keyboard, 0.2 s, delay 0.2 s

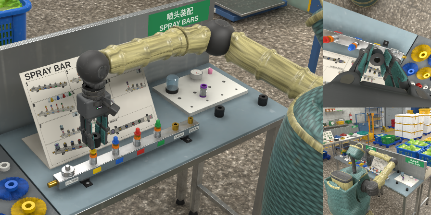R -151 906 1251, 0 100 0, -78 0 -62, 30. Base. Camera 1050, 2 54 84, 100 -4 0

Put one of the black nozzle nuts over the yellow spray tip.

> a3 f4 w5 x10
